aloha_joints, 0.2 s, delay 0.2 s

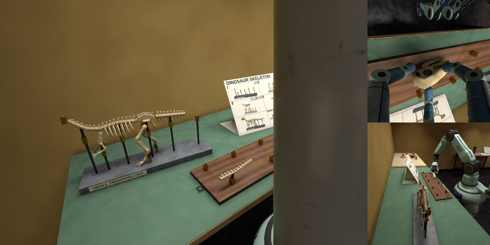R joints 71 39 97 26 65 -146, 195 -400 59, 17 41 -90, 50 75 44, 58, tips 0 -37 147, 32 19 147, -32 19 147. Torso joints 284. Base. Camera -91 310 408, 82 -43 -39, -50 -86 -9
[1.242, 0.685, 1.698, 0.457, 1.133, -2.546, 0.41, 0.000, -0.037, 0.147, 0.032, 0.019, 0.147, -0.032, 0.019, 0.147, 0.284, 0.000, 0.000, 0.000]

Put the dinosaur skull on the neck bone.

[1.234, 0.697, 1.714, 0.467, 1.104, -2.554, 0.41, 0.000, -0.037, 0.147, 0.032, 0.018, 0.147, -0.032, 0.019, 0.147, 0.284, 0.000, 0.000, 0.000]
